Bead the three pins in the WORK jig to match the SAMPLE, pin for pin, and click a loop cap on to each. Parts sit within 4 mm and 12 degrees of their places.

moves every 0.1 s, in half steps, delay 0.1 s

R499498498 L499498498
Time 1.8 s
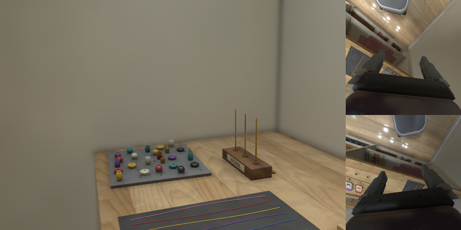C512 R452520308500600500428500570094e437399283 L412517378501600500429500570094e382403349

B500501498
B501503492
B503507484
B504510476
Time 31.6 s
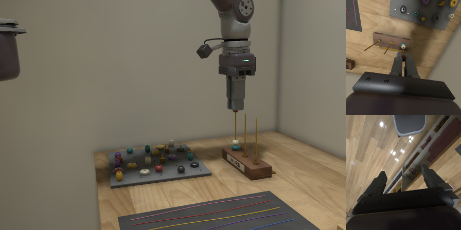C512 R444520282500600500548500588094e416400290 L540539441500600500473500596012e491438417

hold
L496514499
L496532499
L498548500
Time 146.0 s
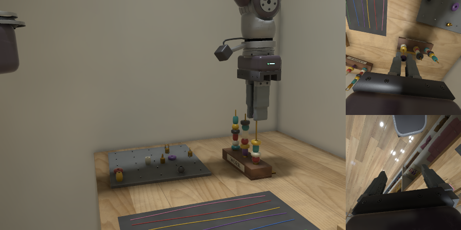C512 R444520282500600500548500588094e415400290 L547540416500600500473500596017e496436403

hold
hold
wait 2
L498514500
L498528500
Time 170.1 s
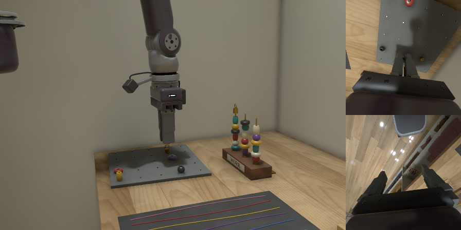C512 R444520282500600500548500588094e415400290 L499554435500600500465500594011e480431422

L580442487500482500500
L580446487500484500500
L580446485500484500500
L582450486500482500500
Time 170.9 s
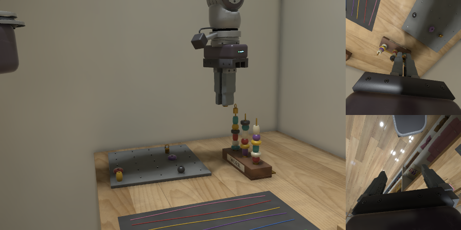C512 R444520282500600500548500588094e415400290 L534533430500600500442500582011e488427411

L536504495500484498500
L515504498500490498500
L502502499
hold
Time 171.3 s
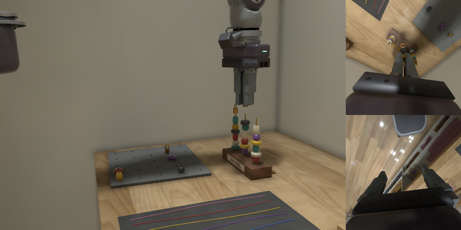C512 R445520282500600500548500588094e415400290 L543534428500600500434500575011e492432409

L498498500500500500500
hold
hold
hold
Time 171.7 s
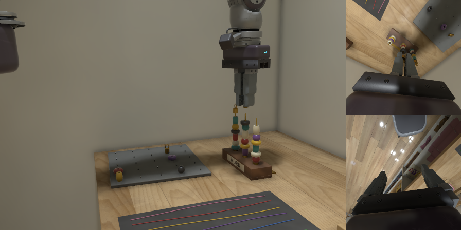C512 R444520282500600500548500588094e415400290 L543534428500600500434500575011e493433409

hold
hold
hold
L496496499
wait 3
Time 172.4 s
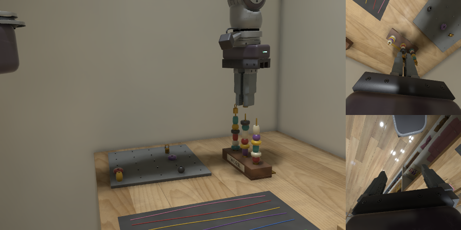C512 R444520282500600500548500588094e415400290 L543534428500600500434500575011e492432409

L498506500
L498514500
L496516499
L496512499
L496510499
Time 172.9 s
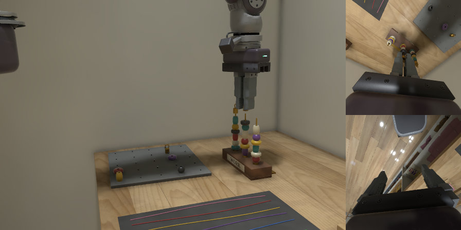C512 R445520282500600500548500588094e415400290 L543537428500600500434500575011e493434409

L496510499
hold
hold
hold
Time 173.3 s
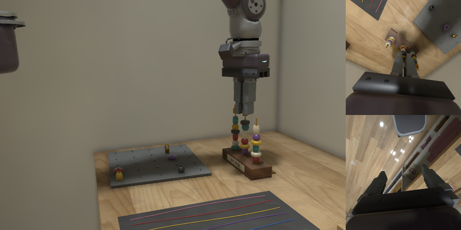C512 R444520282500600500548500588094e415400290 L543539428500600500434500575011e494436410

L498506500
L498516500
L498522500
L494528499
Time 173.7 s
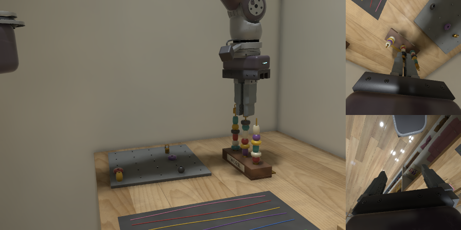C512 R444520282500600500548500588094e415400290 L543540428501600500434500575011e494437410

L494528499
hold
L494524499
hold
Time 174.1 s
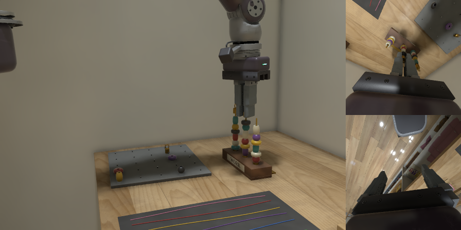C512 R444520282500600500548500588094e415400290 L543541428501600501434500575011e494438410

L492524498
L492532498
L492538498
L492536498
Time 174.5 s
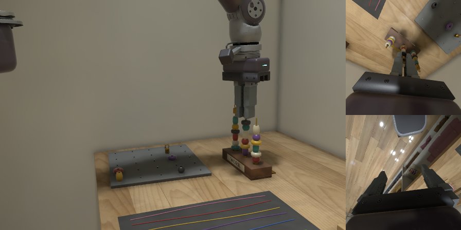C512 R444520282500600500548500588094e415400290 L543542428501600501434500575012e494438410

hold
hold
hold
L494504499
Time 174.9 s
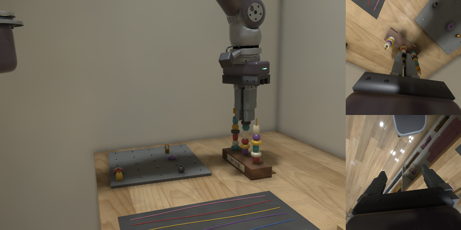C512 R444520282500600500548500588094e415400290 L543543428501600501434500575011e495439410

L494486499
L496480499
L494480499
L495486497
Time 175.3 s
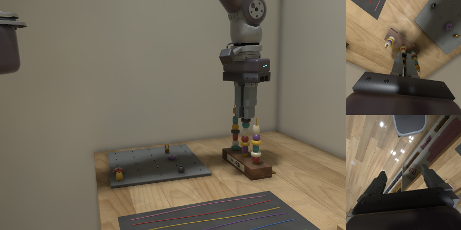C512 R445520282499600500548500588094e415400290 L543541428500600500434500575011e494437410

hold
hold
hold
L496502499
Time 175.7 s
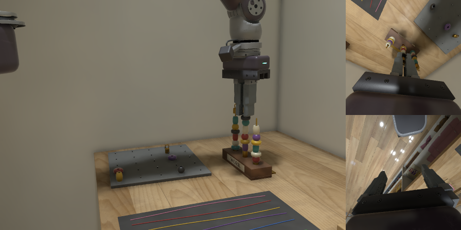C512 R444520282500600500548500588094e415400290 L543540428500600500434500575011e494436410

L496504499500500500510
L496504499
hold
hold
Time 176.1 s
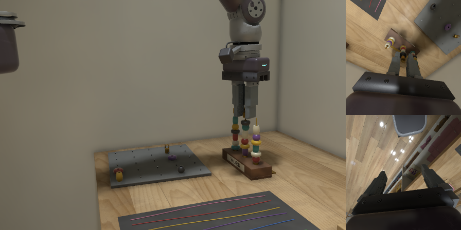C512 R444520282500600500548500588094e415400290 L543541428500600500434500575021e494437410

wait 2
L498478500
L498454500
L496430499
L494418500
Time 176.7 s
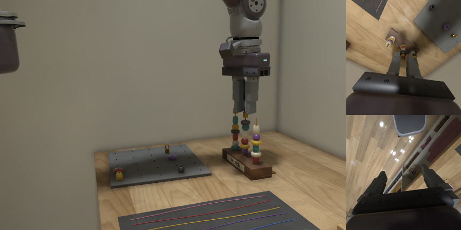C512 R445520282500600500548500588094e415400290 L543537428500600500434500575021e493434409

L491412504
L482422508500496502500
L462468519500486502500
L445520530500474500500
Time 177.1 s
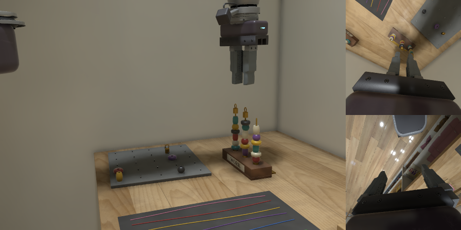C512 R444520282500600500548500588094e415400290 L541520429500600500433500574021e488423408

L440552534500466500500
L440560532500464500500
L440560532500464500500
L441560531500464500500
